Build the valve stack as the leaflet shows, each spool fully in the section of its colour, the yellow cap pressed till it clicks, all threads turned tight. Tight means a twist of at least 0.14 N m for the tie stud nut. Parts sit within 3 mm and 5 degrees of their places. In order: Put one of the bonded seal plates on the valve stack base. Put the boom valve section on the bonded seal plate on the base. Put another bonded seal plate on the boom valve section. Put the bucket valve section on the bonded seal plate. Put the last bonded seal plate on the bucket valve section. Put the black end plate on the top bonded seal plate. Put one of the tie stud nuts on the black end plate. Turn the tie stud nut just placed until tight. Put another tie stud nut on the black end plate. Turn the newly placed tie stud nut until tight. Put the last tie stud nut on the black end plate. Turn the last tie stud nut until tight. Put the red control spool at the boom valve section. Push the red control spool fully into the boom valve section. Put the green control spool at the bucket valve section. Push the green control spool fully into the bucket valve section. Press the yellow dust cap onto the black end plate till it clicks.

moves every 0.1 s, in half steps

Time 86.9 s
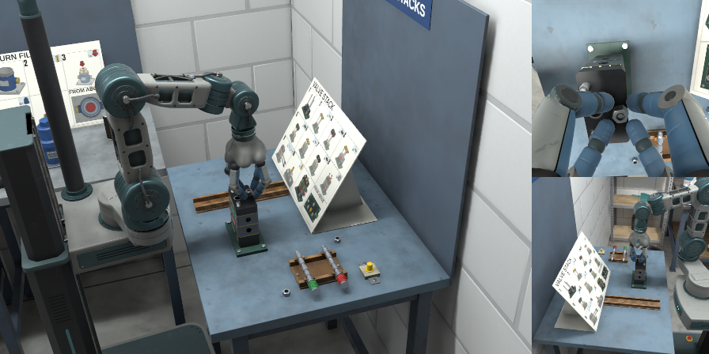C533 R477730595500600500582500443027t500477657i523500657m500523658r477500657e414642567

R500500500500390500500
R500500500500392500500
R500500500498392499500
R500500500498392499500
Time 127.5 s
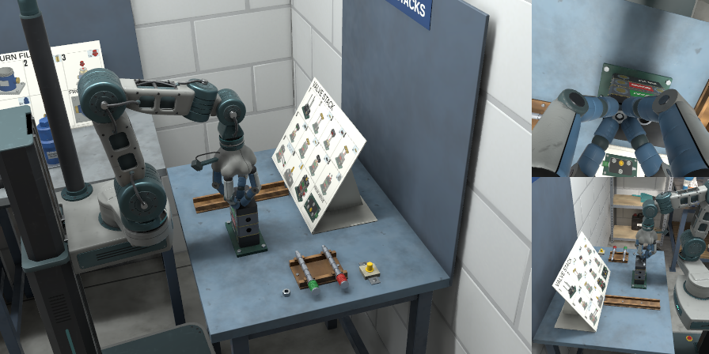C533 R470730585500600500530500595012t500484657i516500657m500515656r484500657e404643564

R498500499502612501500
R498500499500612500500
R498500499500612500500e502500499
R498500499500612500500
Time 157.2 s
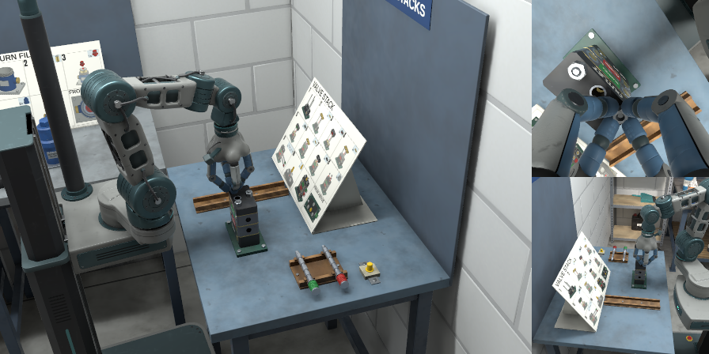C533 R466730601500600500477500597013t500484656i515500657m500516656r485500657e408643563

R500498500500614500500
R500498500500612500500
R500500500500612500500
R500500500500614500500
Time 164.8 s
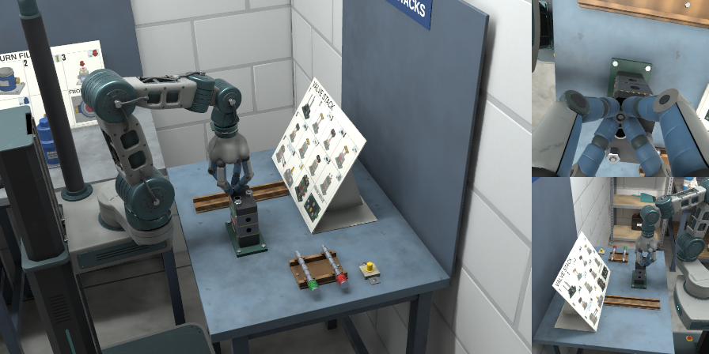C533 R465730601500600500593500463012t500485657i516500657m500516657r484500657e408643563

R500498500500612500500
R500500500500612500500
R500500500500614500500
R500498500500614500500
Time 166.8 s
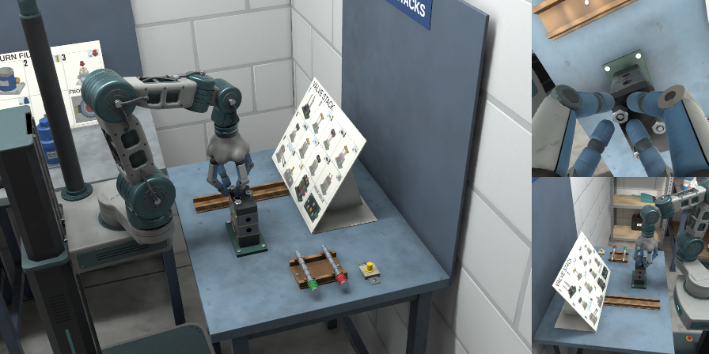C533 R466730601500600500568500427027t500477657i523500658m500523658r477500657e408643563

R500500500500390500500r500500501
R500500500500390500500
R500500500500390500500
R500500500500390500500
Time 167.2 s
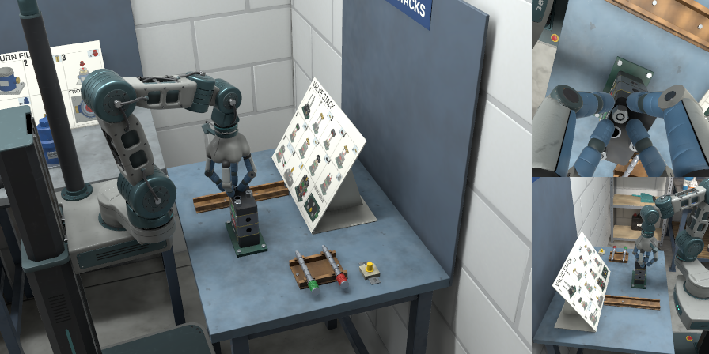C533 R466730601500600500600500498027t500477657i523500658m500523658r476500658e408643563

R500500500500390500500
R500500500500390500500
R500500500500390500500
R500500500498390499500
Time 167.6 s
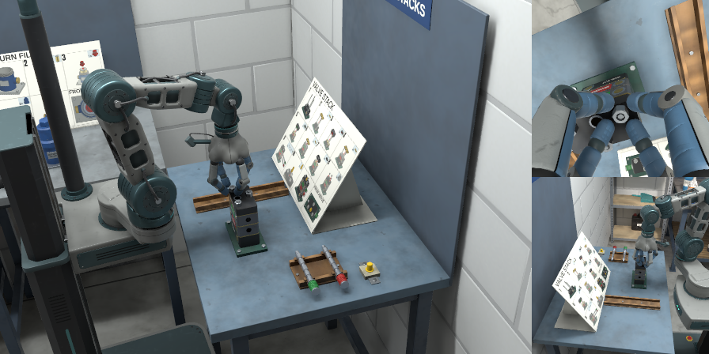C533 R466730601500600500571500571027t500477657i523500658m500523658r477500658e408643563

R500500500499390498500
R499498502500390500500
R500498500500392500500
R500500500500392500500
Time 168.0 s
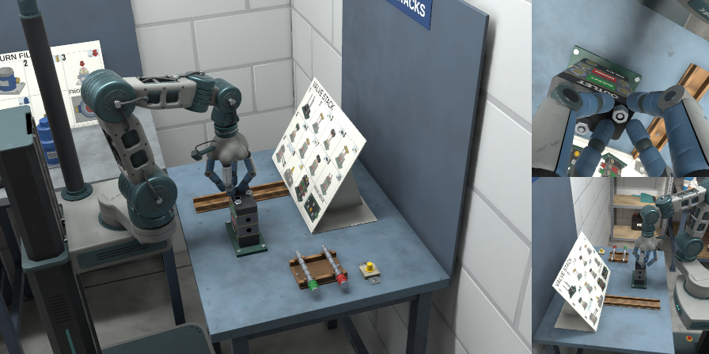C533 R466730601500600500499500600027t500477657i523500658m500523658r477500658e408643563

R500500500500390500500
R500500500500390500500
R500500500500390500500
R500500500501390498500
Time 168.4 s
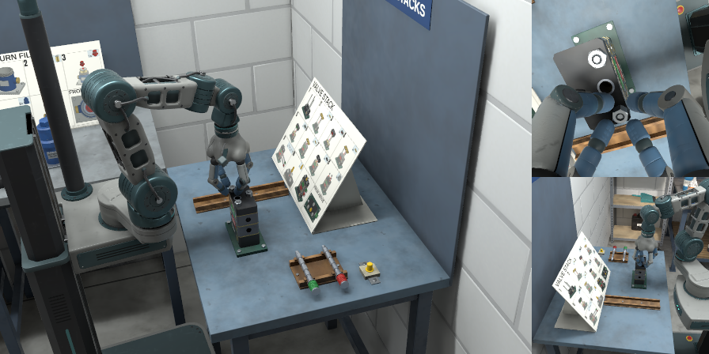C533 R465730601499600500427499569027t500477657i523500658m500523658r477500658e408643563

R500500500501390498500
R500500500498390499500t500505500i494500500m500495500r506500500
R500500500498390499500
R500500500500398500500t500505500i494500500m500495500r506500500
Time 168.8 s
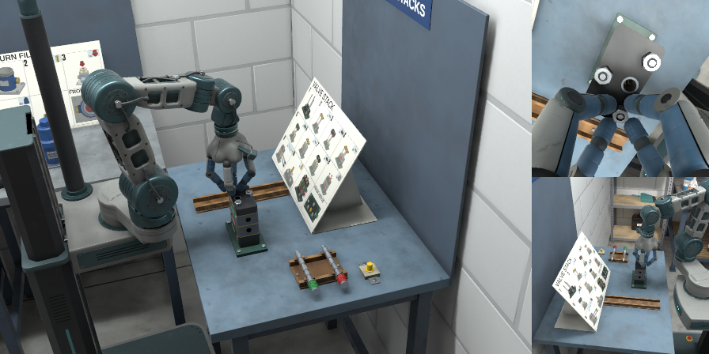C533 R466730601500600500400500496019t500481658i519500658m500519658r481500658e408643563

R500500500500434500500t500505500i494500500m500495500r506500500
Rt500505500i494500499m500495500r506500499
R500500500500496500500t500502499i497500498m500498499r503500498
Rt500506496i489500494m500489494r511500494
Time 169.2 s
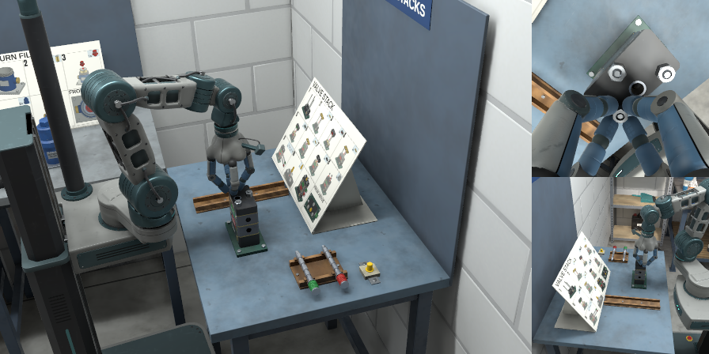C533 R466730601500600500403500476015t500483658i517500658m500517658r483500658e408643563

Rt500512493i481500489m500481489r519500489
R500500500500508500500t500515491i477500486m500477486r524500486
R500498500500546500500t500514492m500478487
R500498500500586500500i478500487
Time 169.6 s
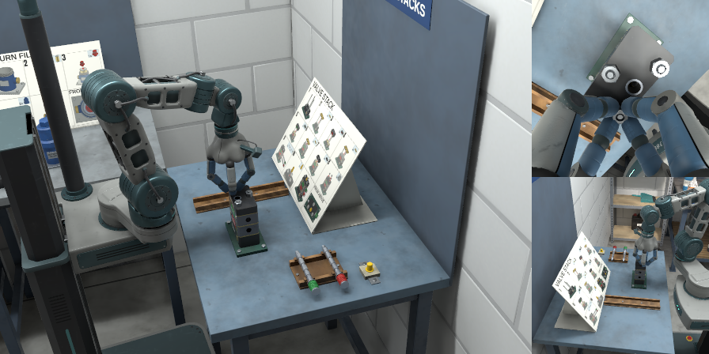C533 R466730601500600500400500498012t500484657i515500657m500516657r484500657e408643563

R500498500500606500500
R500498500500610500500
R500498500500612500500e504496499
R500498500500612500500
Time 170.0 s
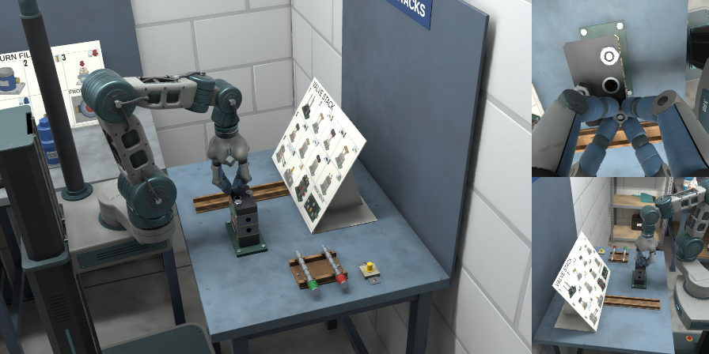C533 R465730601500600500429500571012t500484657i515500657m500516657r484500657e408643563

R500498500500610500500
R500498500500610500500
R500498500500610500500
R500498500500612500500
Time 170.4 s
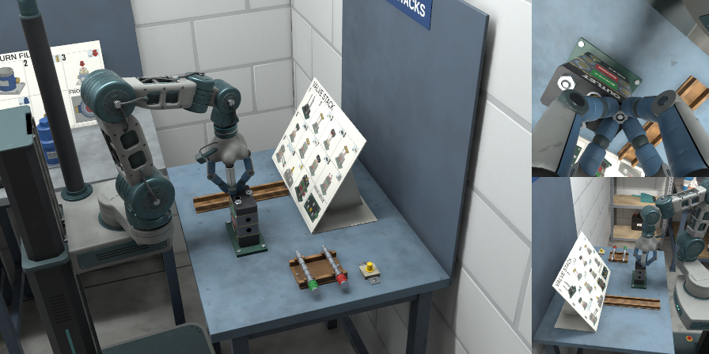C533 R465730601500600500501500600012t500484657i515500657m500516657r484500657e408643563

R500498500499612502500
R500498500500610500500
R500498500500610500500
R500498500500612500500
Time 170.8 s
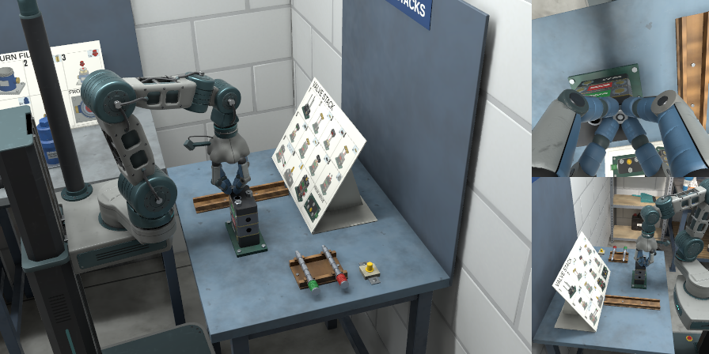C533 R465730601500600500573500568013t500484657i515500657m500516657r484500657e408644563

R500498500500612500500
R500500500500610500500
R500500500502610501500e502496501
R500500500502612501500
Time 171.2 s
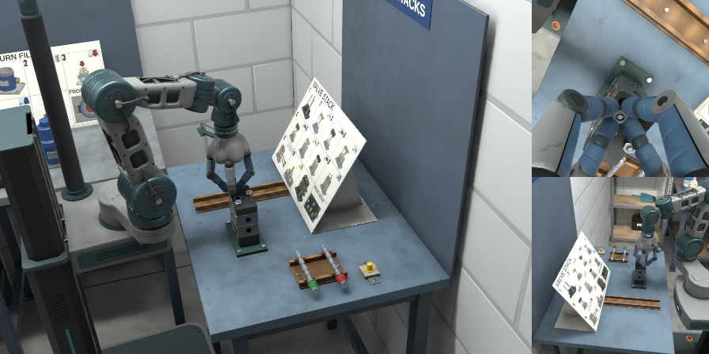C533 R466730601500600500600500494013t500484657i515500657m500516657r484500657e408643563

R500500500500612500500
R500500500500610500500
R500500500500610500500
R500500500502612501500
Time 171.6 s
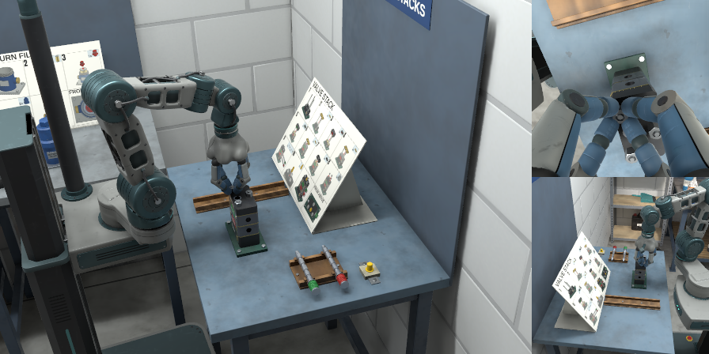C533 R466730601500600500565500424012t500484657i515500657m500516657r484500657e408643563

R500500500500612500500
R500500500500612500500
R500500500500612500500
R500500500500610500500
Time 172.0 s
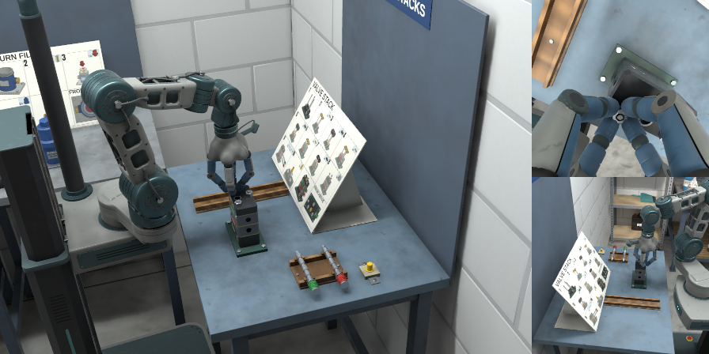C533 R466730601500600500490500401012t500484657i515500657m500516657r484500658e408644563

R500500500500610500500e502496499
R500500500502604501500t500510495i484500491m500483490r518500490
R498498499502574501500t500503498i494500497m500494497r506500497
R500498500500534500500t500499500i501500500m500501500r499500500
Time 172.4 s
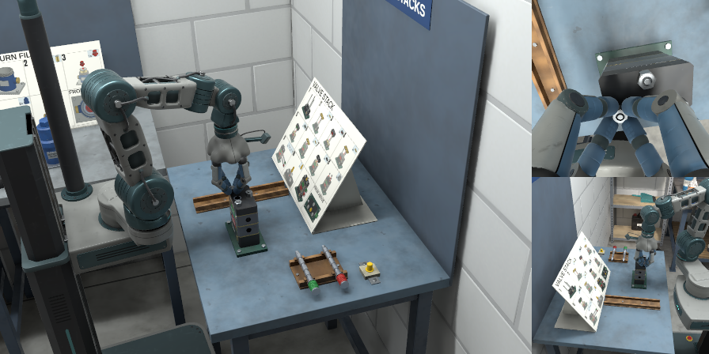C533 R466730601500600500434500425014t500484657i516500657m500517657r482500658e408643563

R500498500500498500500t500497500i503500500m500503500r498500500
R500498500500470500500t500495500i505500500m500505500r496500500
R500498500500434500500t500494500i506500500m500505500r494500499
R500498500500404500500t500496500r496500499
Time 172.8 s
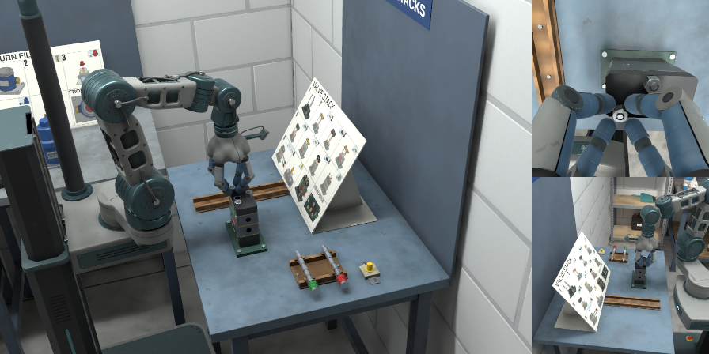C533 R466730601500600500461500408025t500478657i521500657m500522657r478500658e408643563

R500500500500390500500
R500500500500388500500i501500500
R500500500500388500500
R500500500500388500500
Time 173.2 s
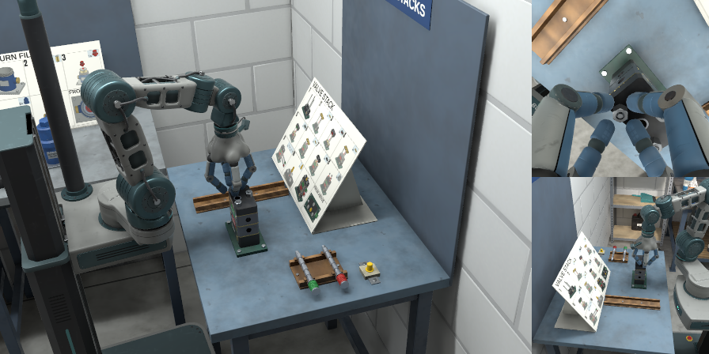C533 R465730601500600500541500409027t500477657i523500658m500523658r477500657e408643563

R500500500500388500500
R500500500500388500500
R500500500498388499500
R500500500498388499500
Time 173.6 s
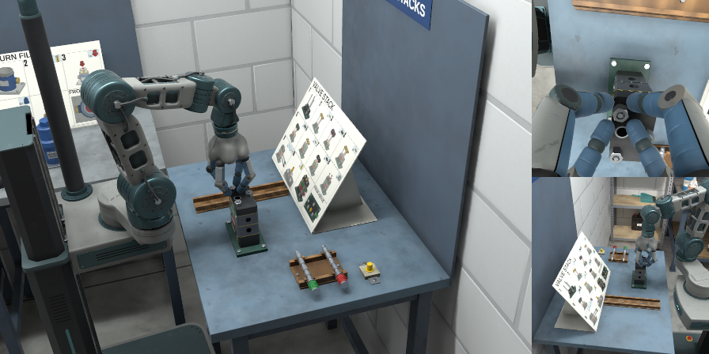C533 R466730601500600500594500467027t500477657i523500658m500523658r477500657e408643563

R499500502500388500500
R500500500500390500500
R500500500500390500500
R500500500500388500500
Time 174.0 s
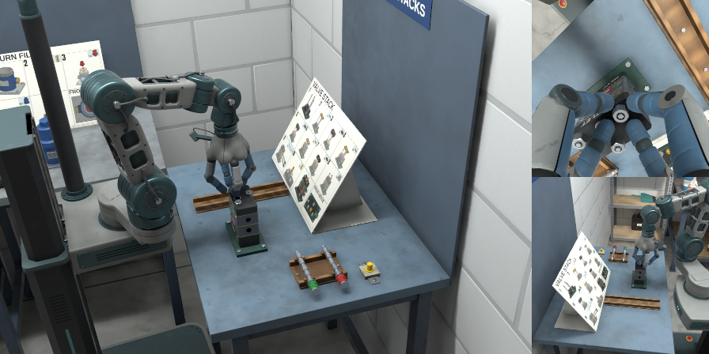C533 R465730601500600500589500545027t500477657i523500658m500523658r477500657e408644563

R500500500498388499500
R500500500498388499500
R499500502500388500500
R500500500500388500500
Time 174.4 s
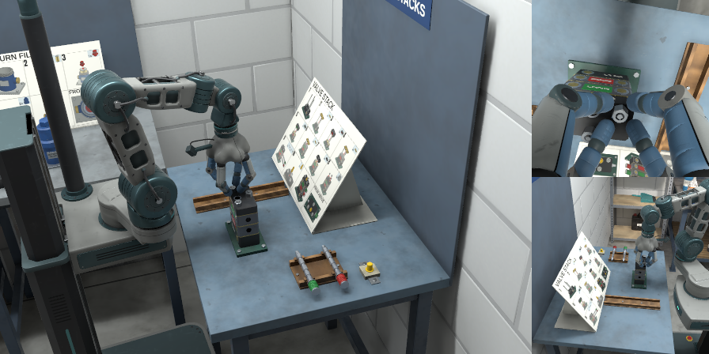C533 R465730601500600500528500596027t500477657i523500658m500523658r477500657e408644563

R500500500500388500500
R500500500500388500500
R502500501498388499500
R500500500498388499500
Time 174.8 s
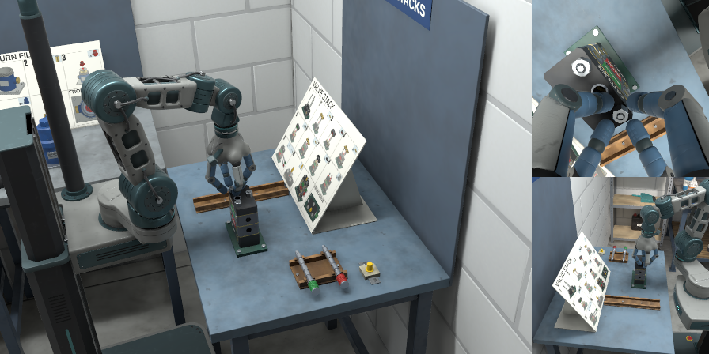C533 R466730601500600500449500586027t500477657i523500658m500523658r477500657e408644563

R500500500500388500500
R500500500500388500500
R500498500501390498500
R500498500500388500500t500504500i495500500m500495500r504500500
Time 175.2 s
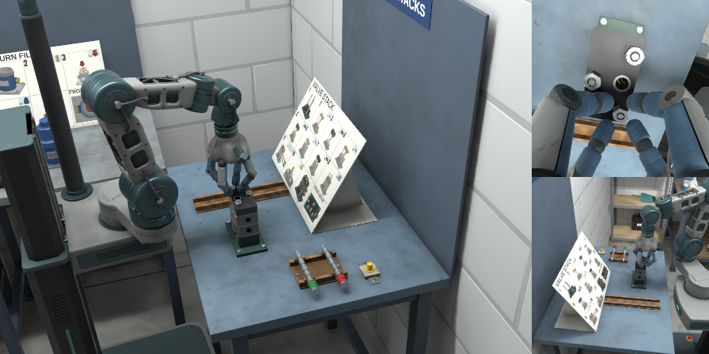C533 R466730601500600500402500522027t500477657i523500658m500523658r477500657e408644563

R500500500500388500500
R500500500500396500500t500504500i495500500m500495500r504500500
R500500500500434500500t500504500i495500500m500495500r504500500
R500500500500474500500t500504500i495500500m500495500r504500500
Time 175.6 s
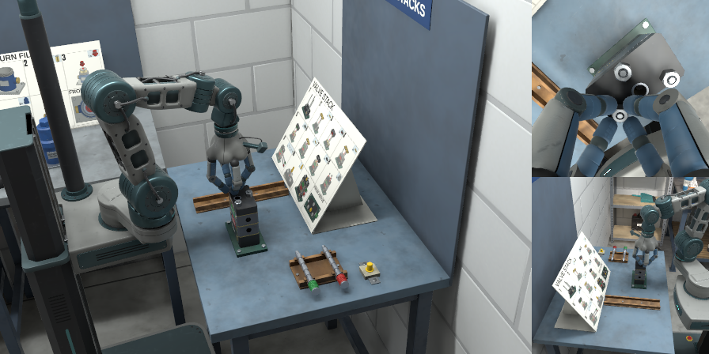C533 R465730601500600500407500463016t500482657i517500658m500517658r482500657e408644563

Rt500504501i499500500m500494500r505500501
Rt500502499i494500497m500494497r505500498
R500502500500508500500t500508495i484500491m500484491r515500492
R500502500500546500500t500517488i470500481m500471480r528500481
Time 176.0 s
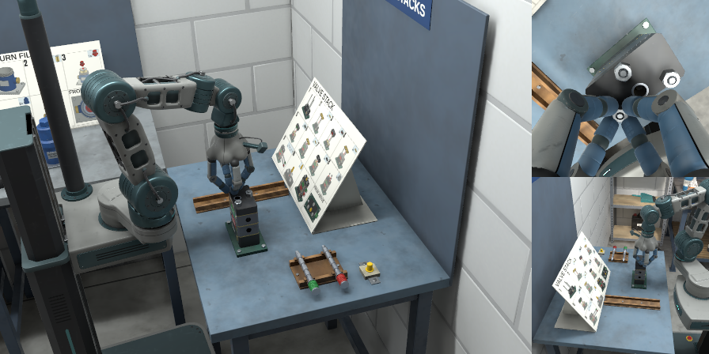C533 R465730601500600500407500464013t500483657i516500658m500516658r483500658e408644563

R500500500500588500500t500520488i468500479m500469478r530500479
R500500500500610500500i469500479m500469478r530500479e502494499
R500498500500614500500t500521487i466500475m500466475r533500476
R500498500501614498500t500523485i462500471m500462471r536500472
